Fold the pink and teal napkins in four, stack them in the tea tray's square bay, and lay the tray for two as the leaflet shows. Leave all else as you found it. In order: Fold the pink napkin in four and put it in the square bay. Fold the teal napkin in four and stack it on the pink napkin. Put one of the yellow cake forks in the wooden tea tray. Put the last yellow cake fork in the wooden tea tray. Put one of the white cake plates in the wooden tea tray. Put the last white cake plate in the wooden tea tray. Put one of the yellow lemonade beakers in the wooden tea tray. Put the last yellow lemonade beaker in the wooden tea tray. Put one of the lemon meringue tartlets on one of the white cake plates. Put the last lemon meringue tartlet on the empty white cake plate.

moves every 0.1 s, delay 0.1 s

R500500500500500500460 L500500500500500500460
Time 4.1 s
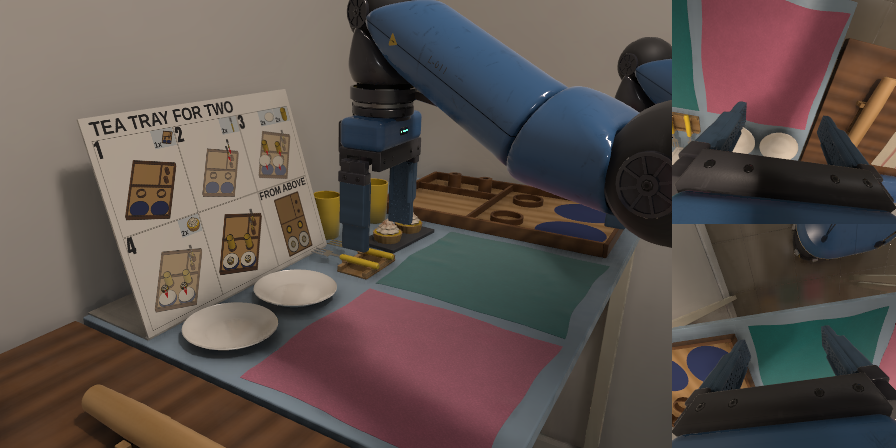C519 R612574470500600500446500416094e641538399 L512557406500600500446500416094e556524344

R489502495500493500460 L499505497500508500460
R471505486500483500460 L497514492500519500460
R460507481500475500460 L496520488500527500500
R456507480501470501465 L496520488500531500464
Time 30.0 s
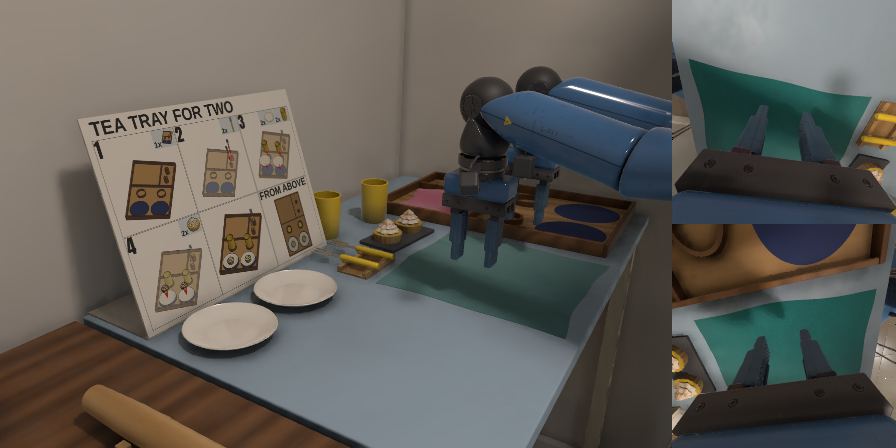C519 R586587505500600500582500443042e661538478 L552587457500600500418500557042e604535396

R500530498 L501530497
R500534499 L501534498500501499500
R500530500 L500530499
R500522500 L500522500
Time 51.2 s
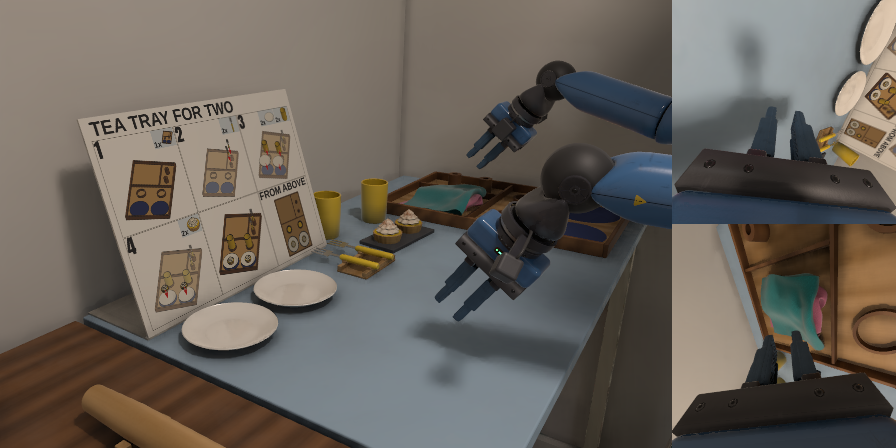C519 R575573563447576537563565457022e659537482 L537588423453582532433443547022e637535370

B526522515
B531526518
B534528520
B534529521
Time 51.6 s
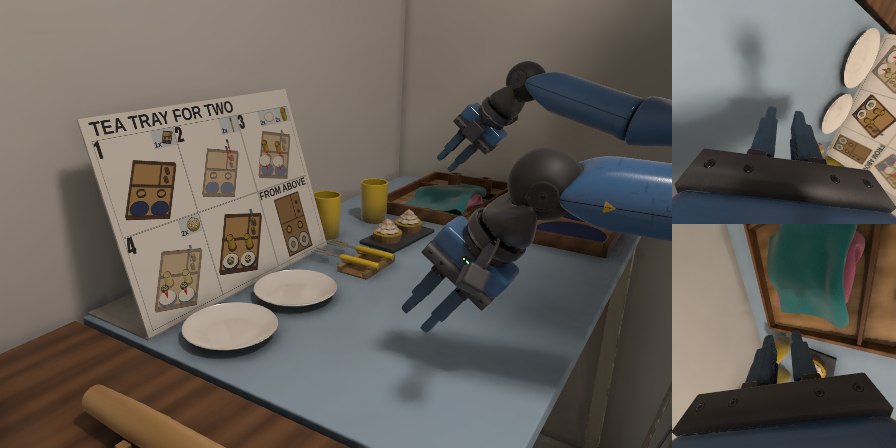C519 R555573556445576534565564459022e643537479 L523589414452582530431443544022e625535366

B533528520
B530525518
B525521515
B518516511
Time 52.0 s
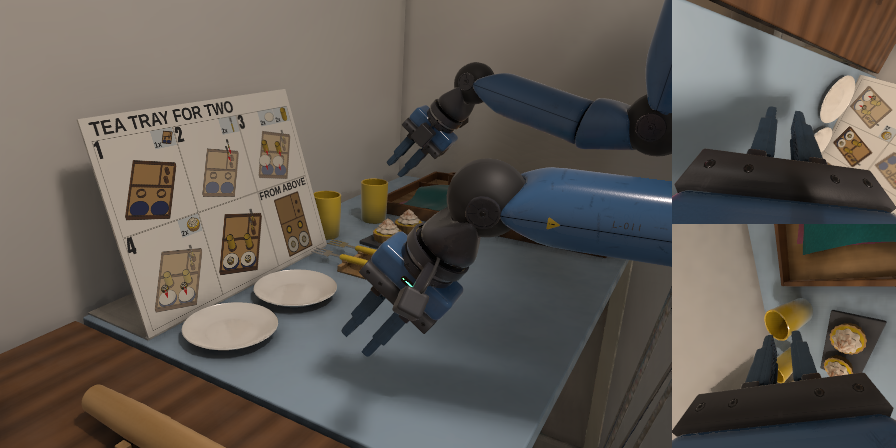C519 R529573545444577531567564463022e621537473 L505589401450582528428443540022e610535360

B511509506
hold
hold
hold
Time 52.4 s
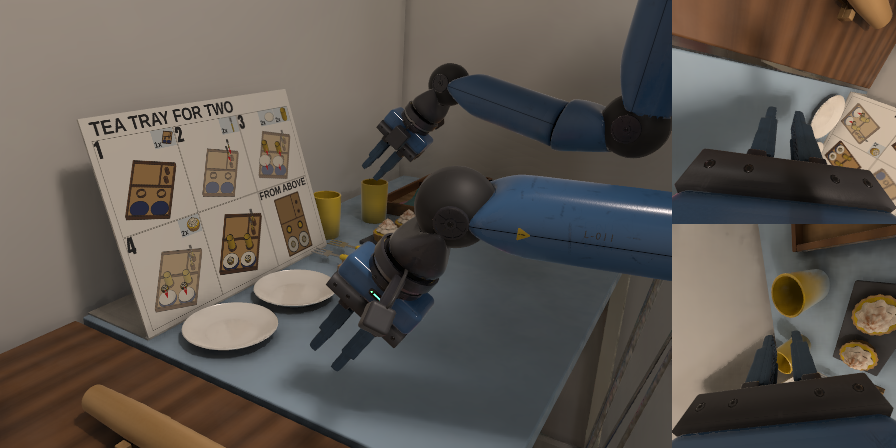C519 R518573540443577530568564465022e613537471 L498589396450582527427443538022e605535357

hold
hold
hold
hold
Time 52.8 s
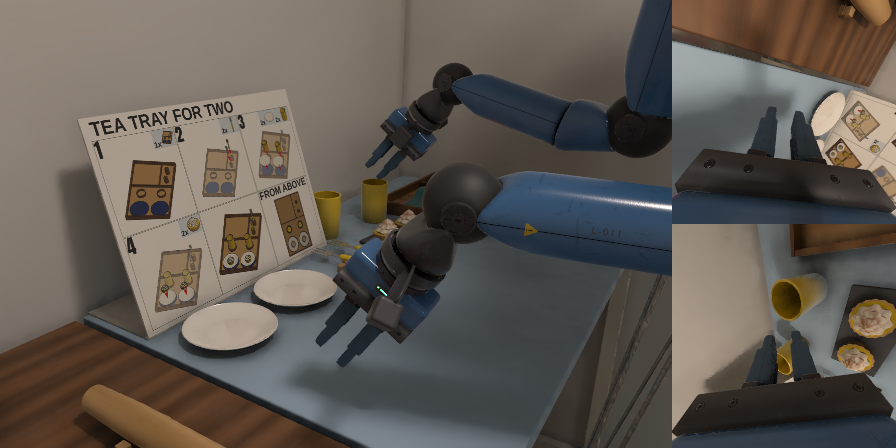C519 R520573540443576530568564465022e613537471 L499589396449582526427443538022e605535357

hold
hold
R499503491499511495504
R497506481499521491500
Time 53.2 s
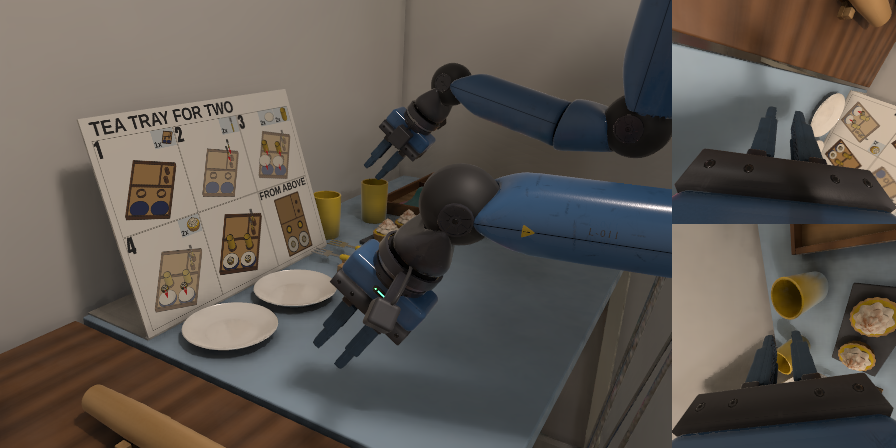C519 R520573540443577530568564465022e613537471 L499589396450582526427443538022e605535357

R497505479499526489500
R499504482498528488500
R500504483496529489500
R501505482494529490500
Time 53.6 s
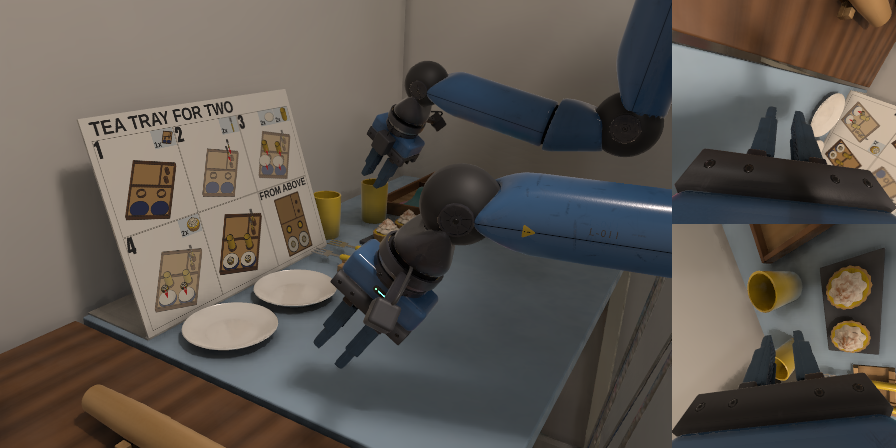C519 R519575533465584543562555443026e608537471 L499589396450582526427443538022e605535357

R500505481493529490500
R500505479492528490500
R499504478491528491500
R499504477490529492500
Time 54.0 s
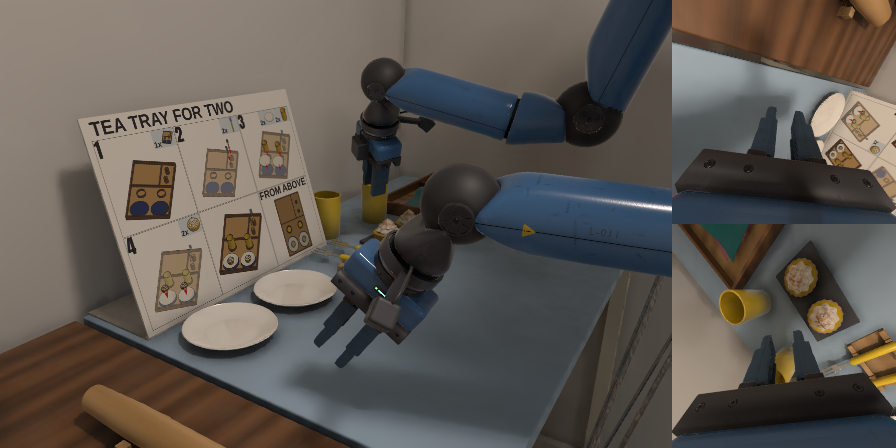C519 R519578524502591542534539414026e593533474 L499589396449582526427443538022e605535357

R498504477489528494500
R498504477489528495500
R497504477488529496500
R496505476488528497500
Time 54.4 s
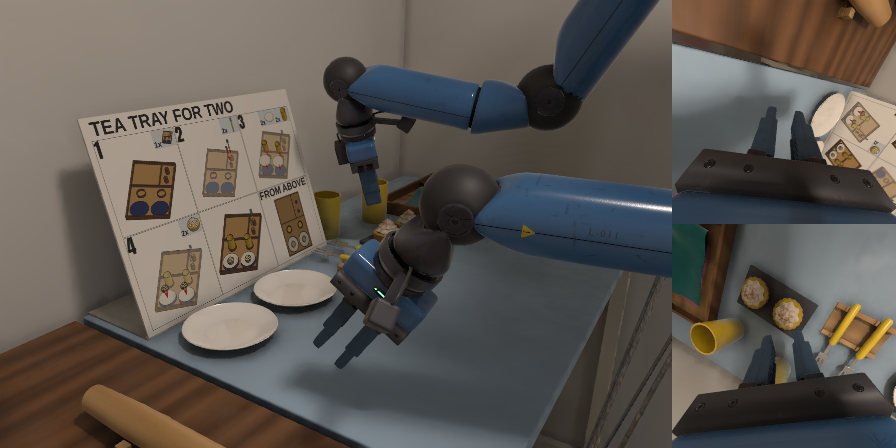C519 R518580515523594524502525403026e579527478 L499589396450582526427443538022e605535357

R496505476488528499500
R495505475488527500500
R494509474490522501500
R494513474493516501500
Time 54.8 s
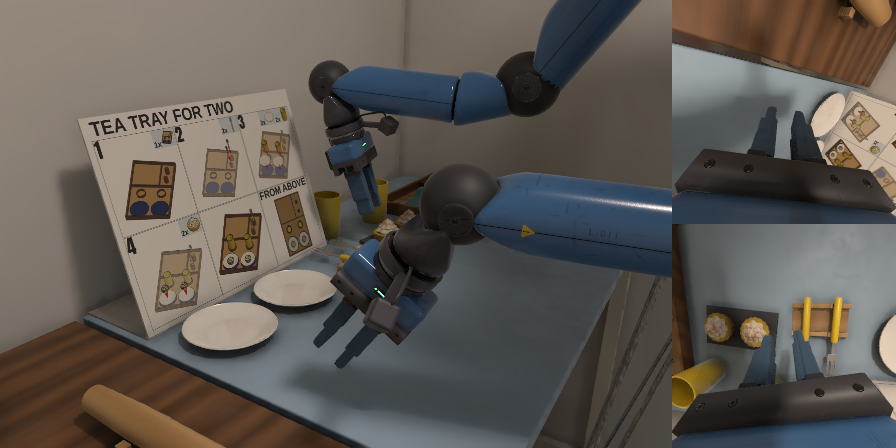C519 R516582504531595495461508408026e573523481 L499589396450582526427443538022e605535357

R496510483496508501500
R498503494
R500500499
R500500500500500500500
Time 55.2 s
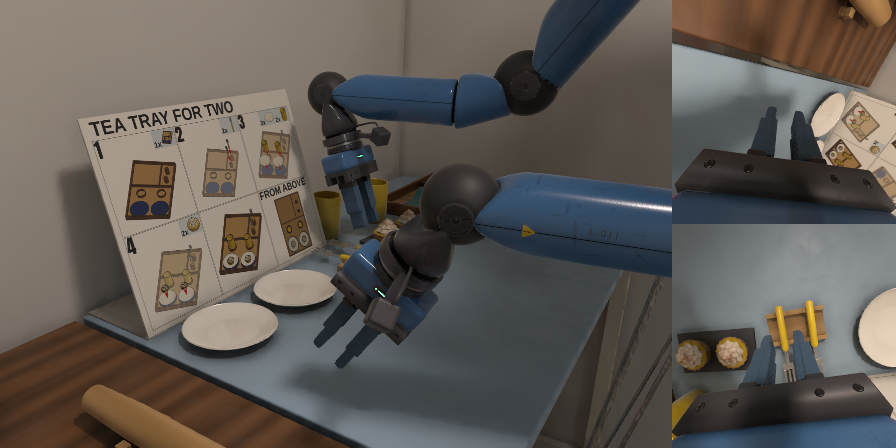C519 R514586495528594481444500417026e573523481 L499589396450582526427443538022e605535357

hold
hold
R502510500496501495500
R505520499493502490500
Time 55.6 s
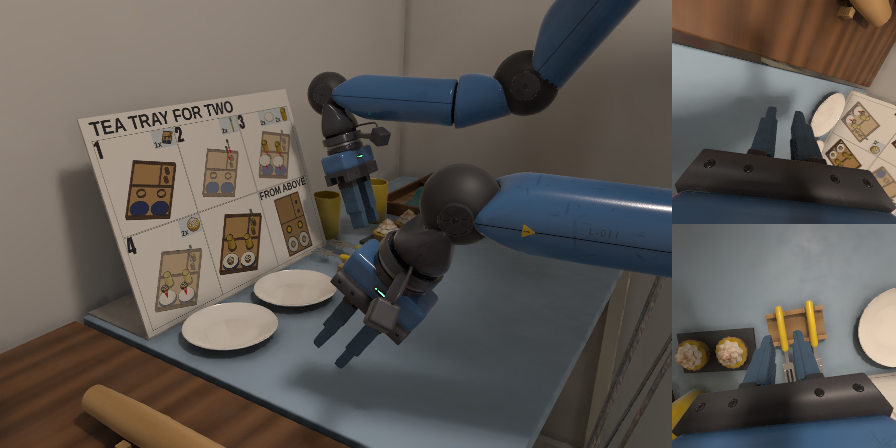C519 R514587495529594480443500418026e573523481 L499589396450582526427443538022e605535357

R505522499493502490500
R504522500496502494500
R503521500499501498474
R503512500
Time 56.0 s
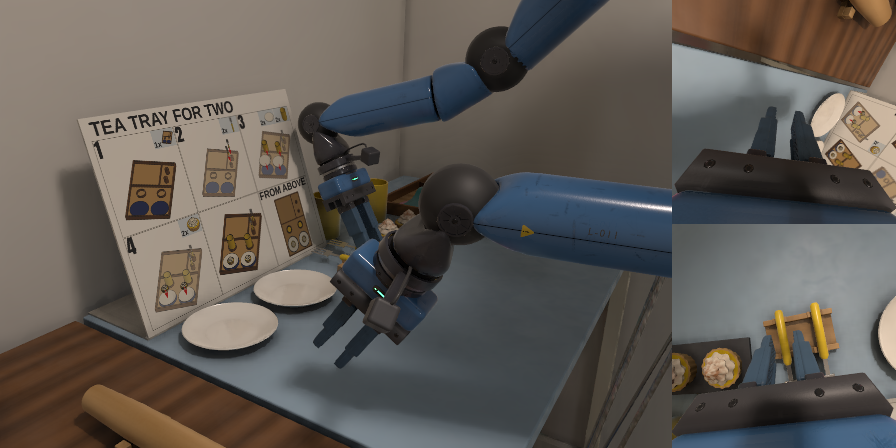C519 R516595495539587471441500419026e563515486 L499589396450582526427443538022e605535357

R501503500
hold
hold
hold
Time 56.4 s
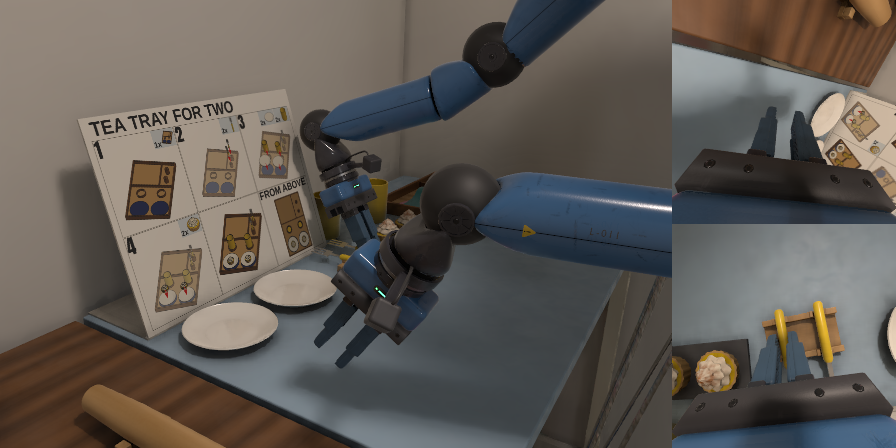C519 R517599495539587471441500419011e561513487 L499589396450582526427443538022e605535357

hold
hold
R500489501
R502478504500500501500
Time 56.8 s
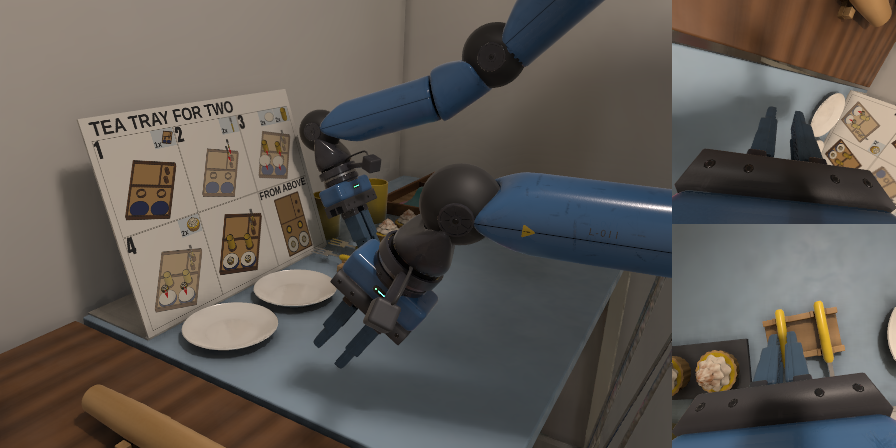C519 R517599495539587471441500419010e561513487 L499589396450582526427443538022e605535357

R510475517502501503500
R519476532504502505500
R524479542507503509500
R525483547510504513500
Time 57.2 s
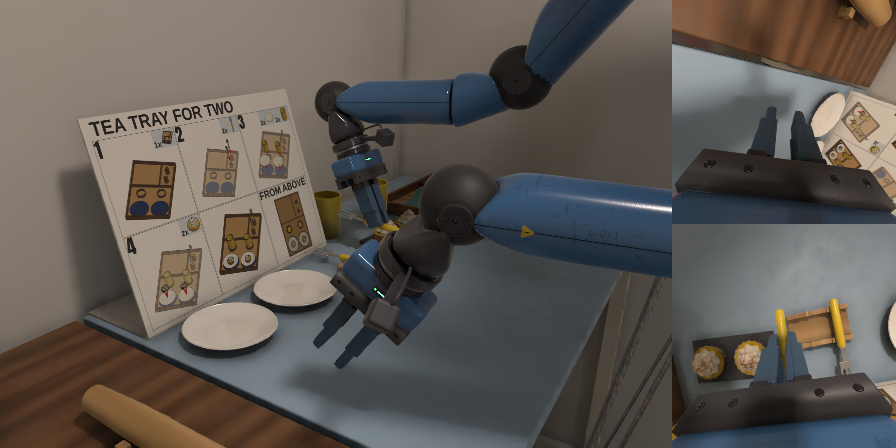C519 R522587505532591475439500421010e572522486 L499589396450582526427443538022e605535357

R526485550513504516500
R527486553516505518500
R527486556517506518500
R528487557517506518500
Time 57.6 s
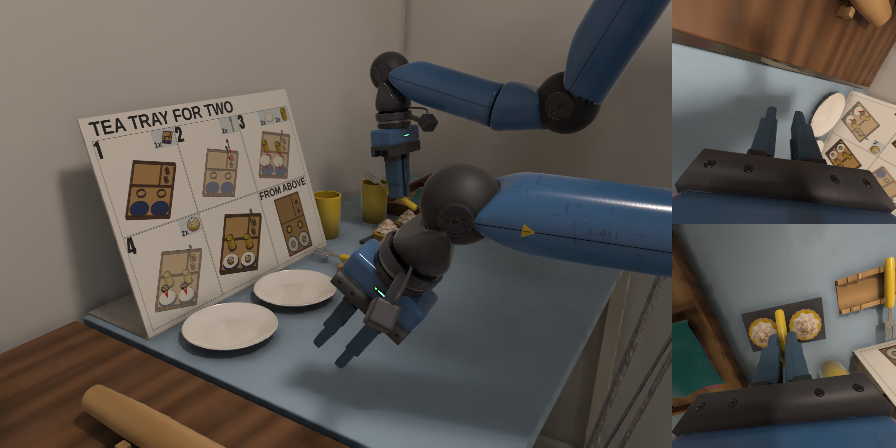C519 R533581527506600493434499425010e591531485 L499589396450582526427443538022e605535357

R528488558518505518500
R529489559518506517500
R529490559519506517500
R529491559520506517500
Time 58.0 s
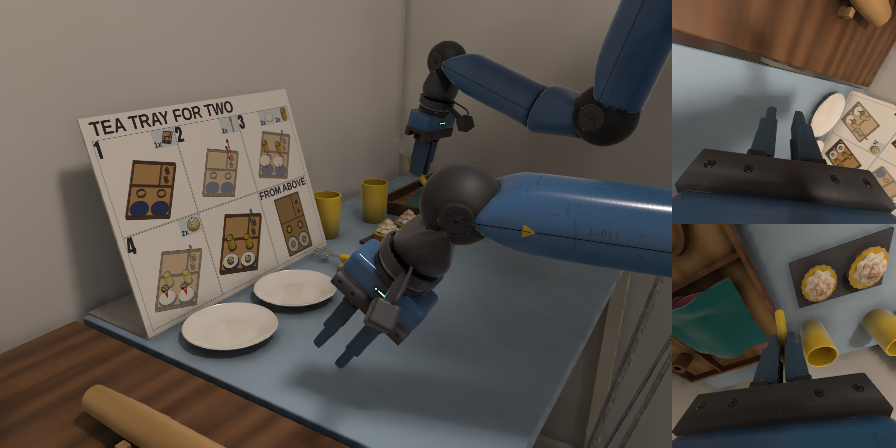C519 R545576552481596519427499431010e605535481 L499589396450582526427443538022e605535357

R530492558520506517500
R530493558520506516500
R530494559520506515500
R531496559520506515500
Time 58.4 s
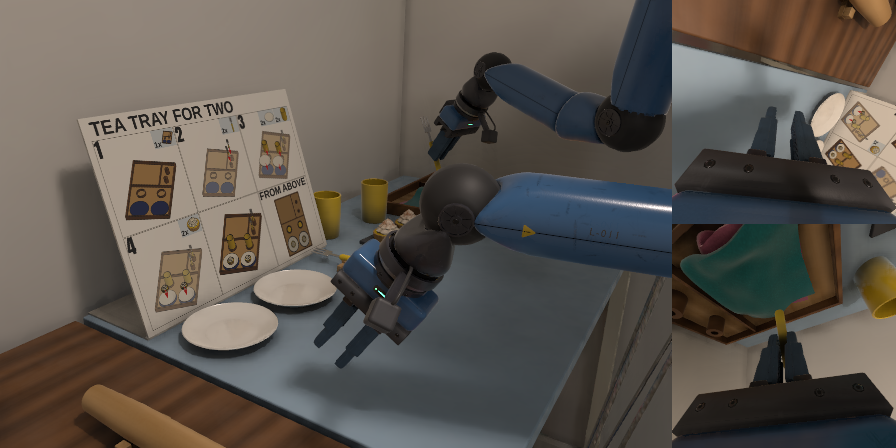C519 R558572578461579547422499437010e613537478 L499589396450582526427443538022e605535357

R531498558520506515500
R532501557519506513500
R531508551515505510500
R525518540509503505500
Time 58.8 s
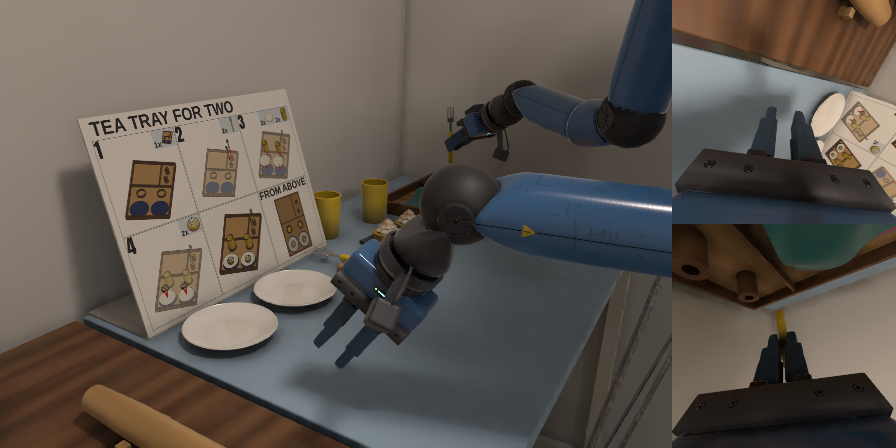C519 R571572602452554569417499444010e616536482 L499589396450582526427443538022e605535357

R516518525504502502500
R507509510
R502502502
hold
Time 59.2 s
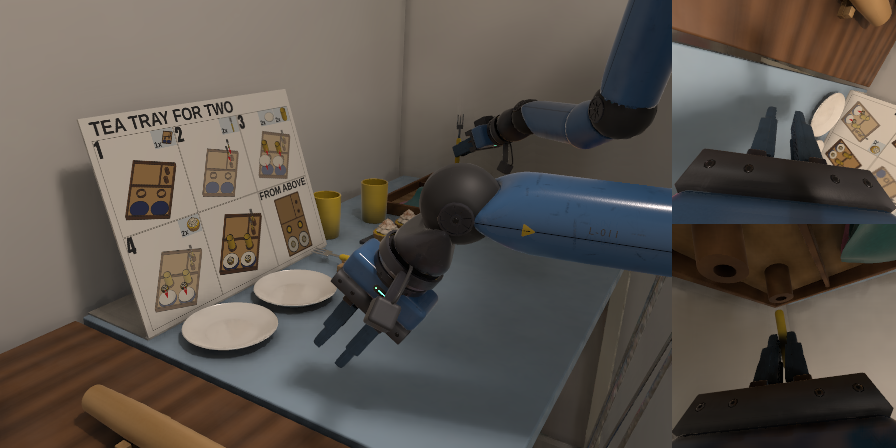C519 R577578611452548573416500445010e616534490 L499589396450582526427443538022e605535357

hold
R499504498
R497509496
R498512497
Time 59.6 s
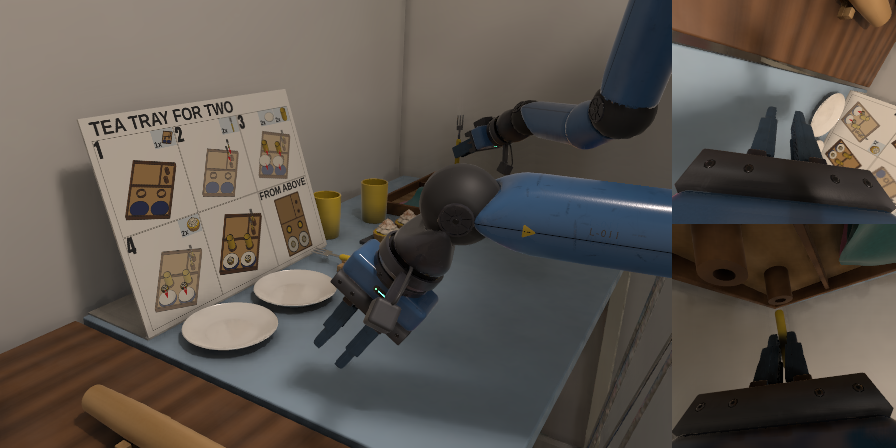C519 R577579611452548573416500445010e616534490 L499589396450582526427443538022e605535357

R500512499
R500507500
hold
hold
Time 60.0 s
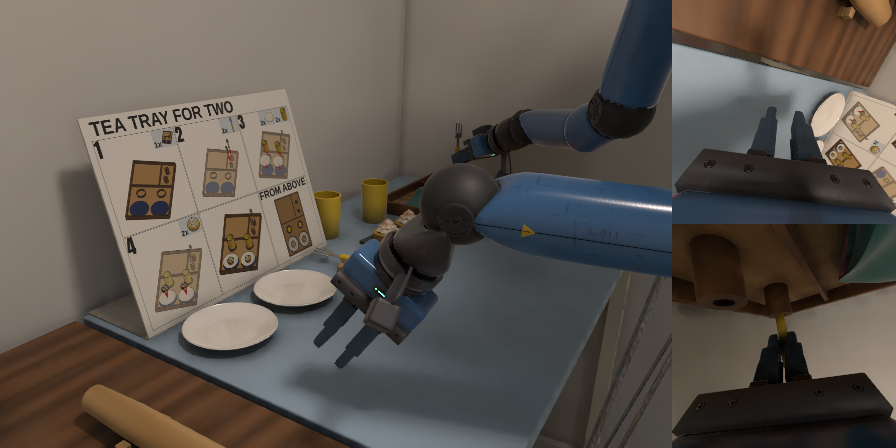C519 R576583610452548573416500445010e616534491 L499589396450582526427443538022e605535357

hold
hold
R500506499
R500511499
R500512500
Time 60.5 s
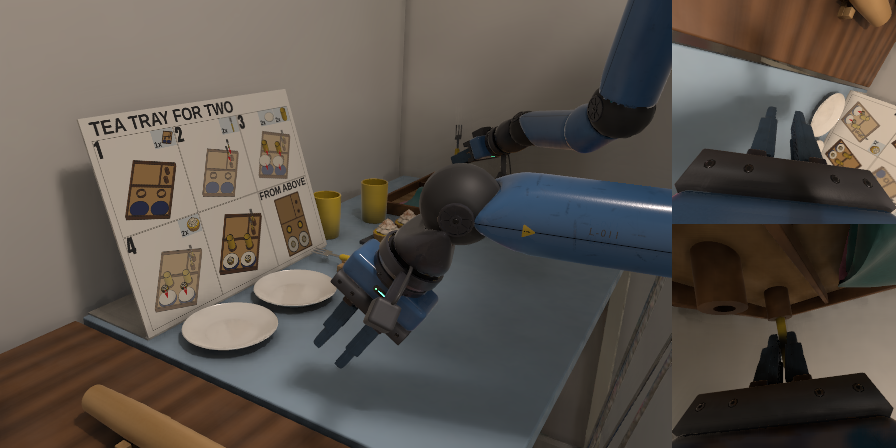C519 R576585610452548573416500446010e616534491 L499589396450582526427443538022e605535357

R500511501500500499516
R501507500
hold
hold
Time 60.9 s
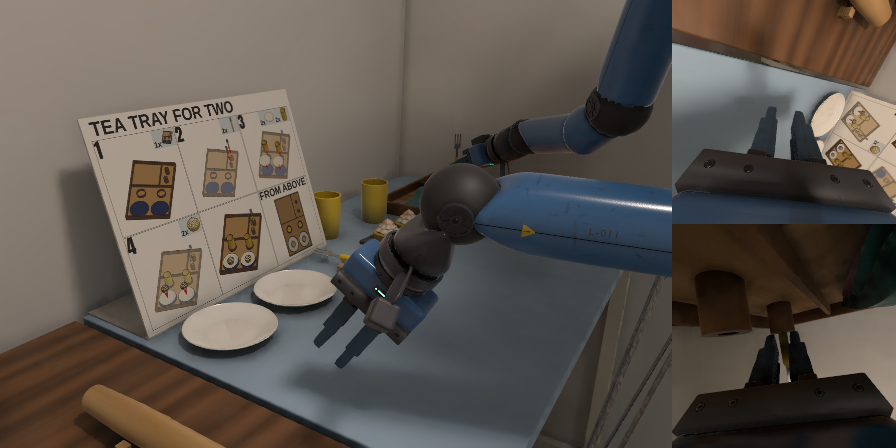C519 R576589610453549573416500446024e616533493 L499589396450582526427443538022e605535357

hold
hold
hold
hold
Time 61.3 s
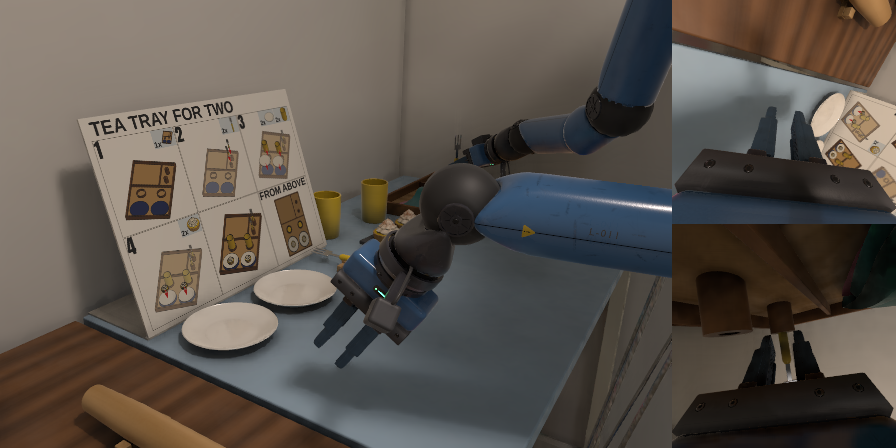C519 R576589610453549573416500446026e616534492 L499589396450582526427443538022e605535357

R505488491
R510477480
R503476465498499499500
R490480454496498498500
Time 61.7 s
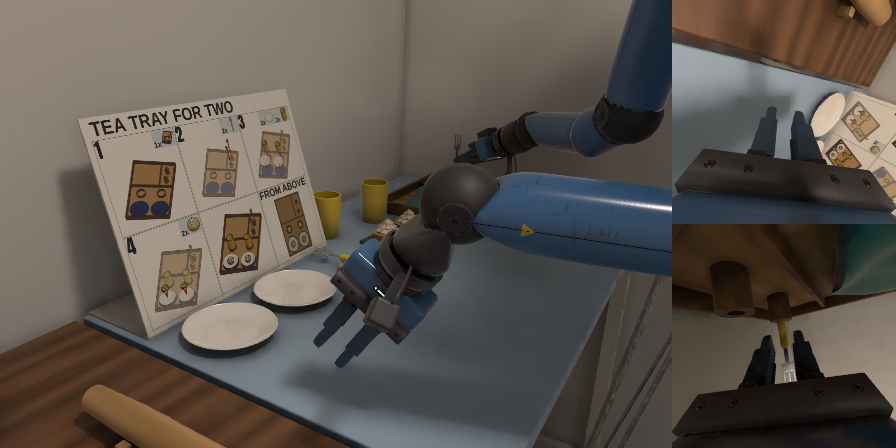C519 R579583604453549573416500445026e617535486 L499589396450582526427443538022e605535357

R478489448492496495500
R470498447487495491500
R466503448485495489500
R466505449485494489500
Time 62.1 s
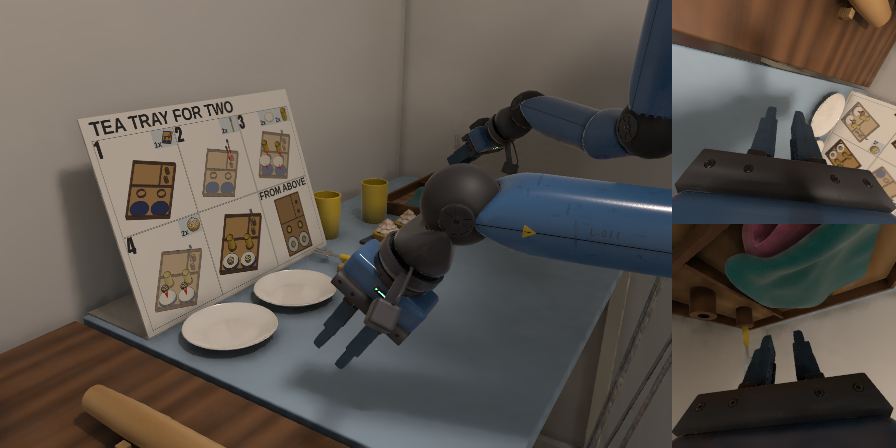C519 R569579582455564562419500441026e619538470 L499589396450582526427443538022e605535357

R466505448485494489500
R466504447485494488500
R467503447485494487500
R466503447486494487500
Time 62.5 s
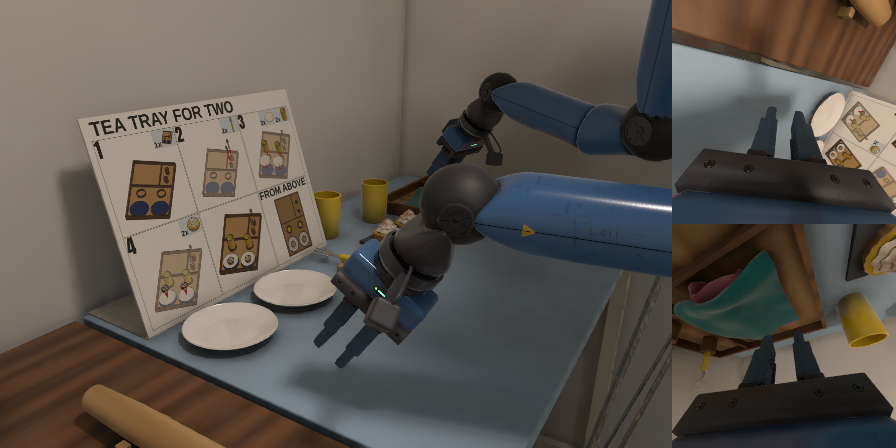C519 R554581559463583542425500434026e619538467 L499589396449582526427443538022e605535357

R466503447486494487500
R467503446485494487500
R467503447486494487500
R467502447486494486500
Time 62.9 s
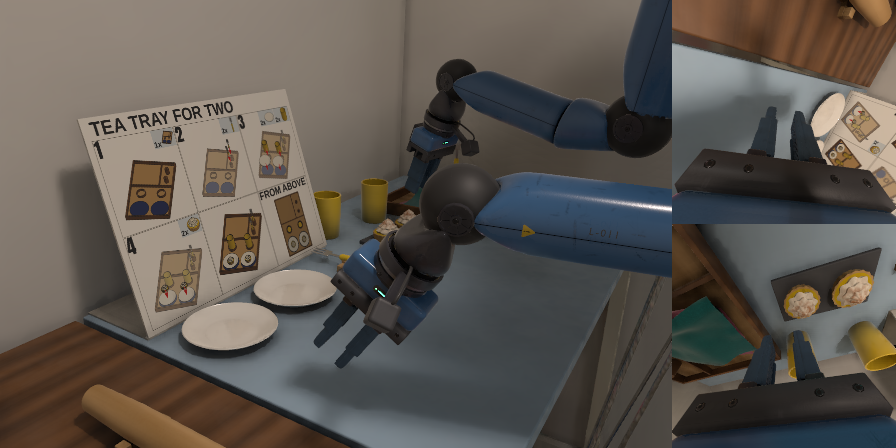C519 R540582536478595522430501428026e613537471 L499589396450582526427443538022e605535357

R468501447486493486500
R468501447487493486500
R468501447487494485500
R468500447487495485500
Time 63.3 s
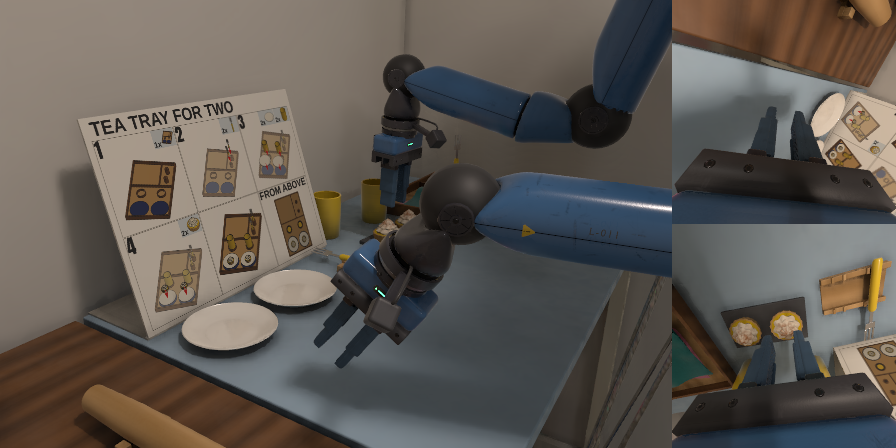C519 R526583514498600502437501422026e600535476 L499589396450582526427443538022e605535357

R468500447489495486500
R468502448491495488500
R472506455493497493500
R477509464496498497500
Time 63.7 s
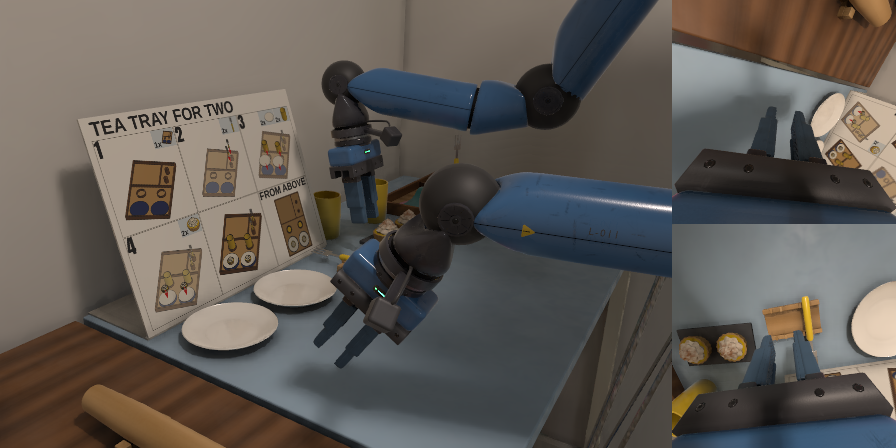C519 R512584492518598488443501418026e580528477 L499589396450582526427443538022e605535357

R487506479
hold
R500500499
hold
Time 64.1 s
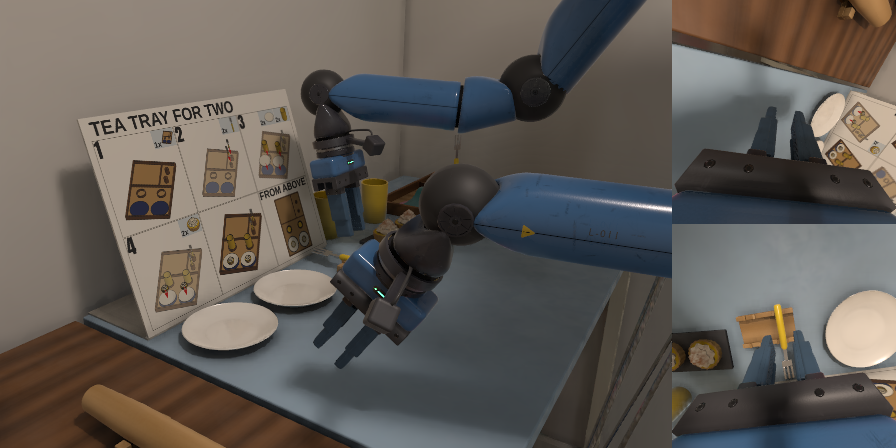C519 R507586484520597487444500417026e574525475 L499589396450582526427443538022e605535357

R500502500499500499500
R502512500496502494500
R504523500492503489500
R505526500493502490500
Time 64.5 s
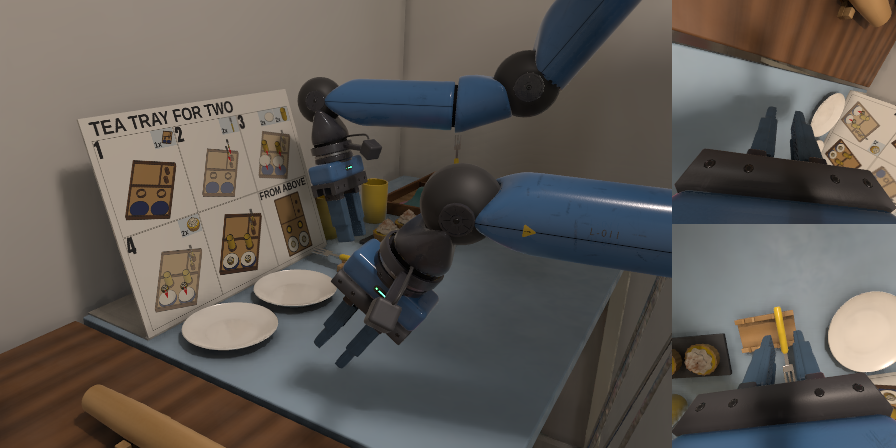C519 R508588484523596484443500418026e571523476 L499589396449582526427443538022e605535357

R504525501497501495500
R504518501499500499474
R502507500
hold
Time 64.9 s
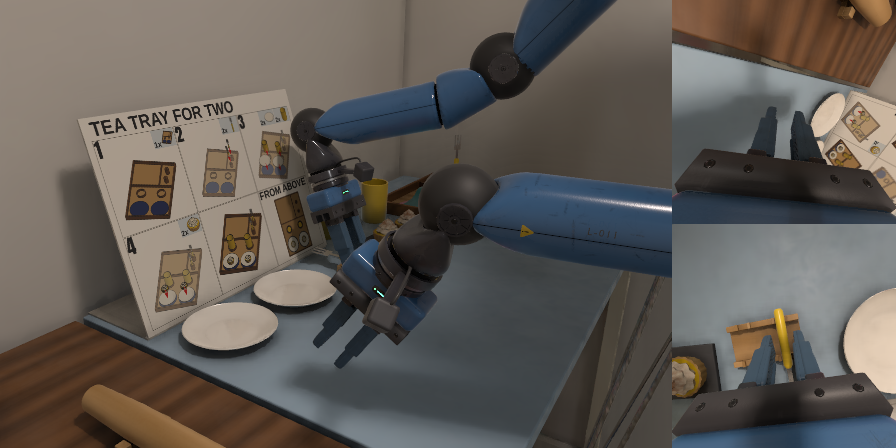C519 R509599485532592476441500419024e563517479 L499589396450582526427443538022e605535357

hold
hold
hold
hold
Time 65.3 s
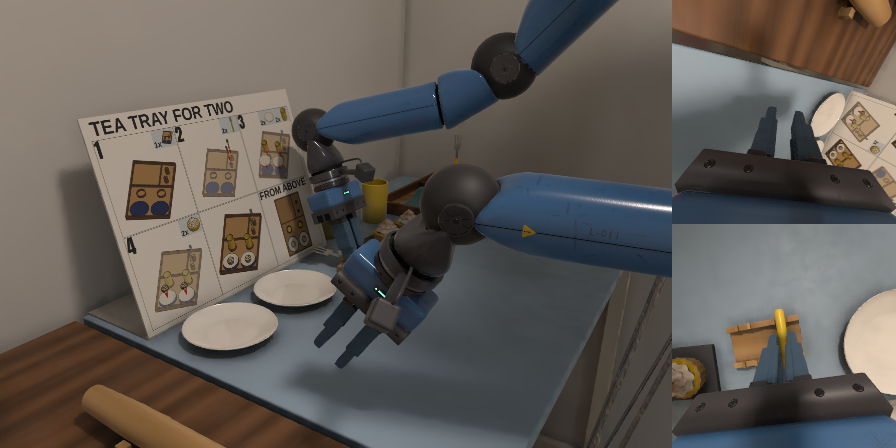C519 R509599484532592477441500419010e564517479 L499589396450582526427443538022e605535357

hold
R500488500
R501476502501501500500
R507469510502501502500
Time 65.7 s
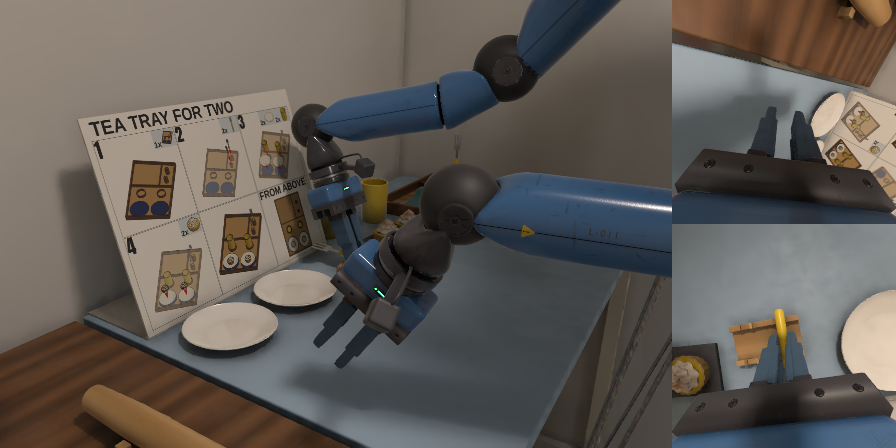C519 R509595484531592477441500419010e564518479 L499589396450582526427443538022e605535357

R515465518503501504500
R522468528505503507500
R528477540509505511500
R533487548512506514500
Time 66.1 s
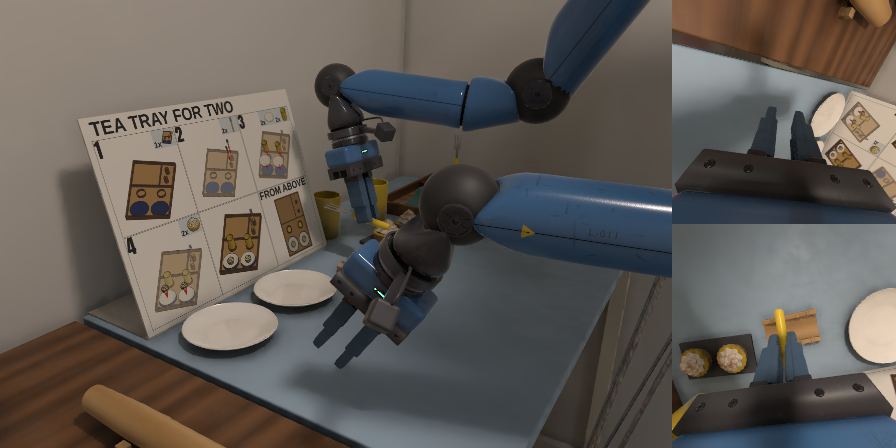C519 R516582494521596482438499421010e577526479 L499589396450582526427443538022e605535357

R536492551514507515500
R537494553515507516500
R538495555516507516500
R538495555517507516500
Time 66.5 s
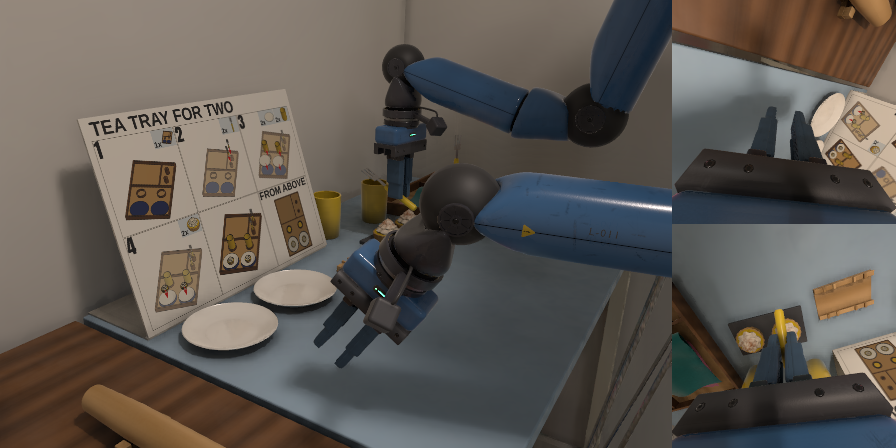C519 R532578516497600502431499428010e599535477 L499589396450582526427443538022e605535357

R538494555517507515500
R538493555518507515500
R538492555518507514500
R539492555519508514500
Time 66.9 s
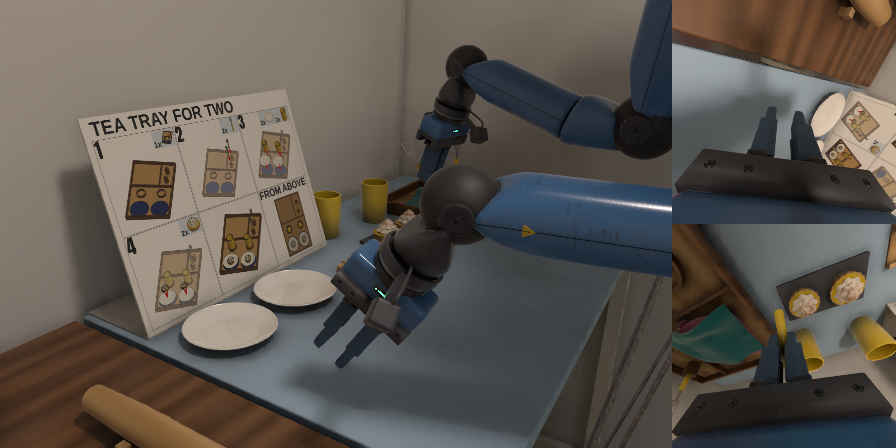C519 R548576540476593527424499436010e616538469 L499589396450582526427443538022e605535357

R539492555519508514500
R539491555519507513500
R540490555520507512500
R540490555520508512500
